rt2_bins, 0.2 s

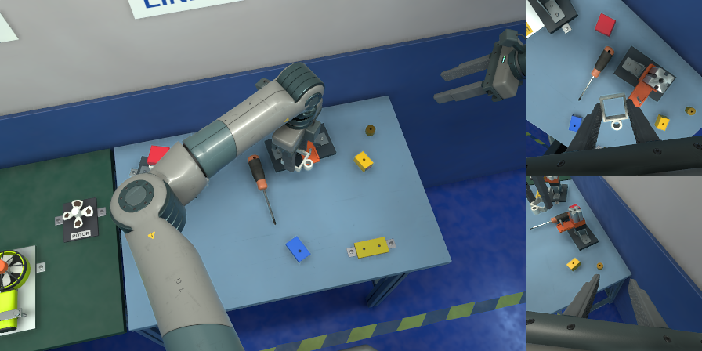R 717 -310 197, 37 52 -77, 82 -58 0, 56. L 644 58 150, -1 0 -100, 73 -68 -1, 46. Base. Camera 154 213 1123, 43 -7 -90, -22 -98 -3

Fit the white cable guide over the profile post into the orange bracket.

0 128 128 128 128 128 128 143 144 121 135 128 128 157 173 128 128 128
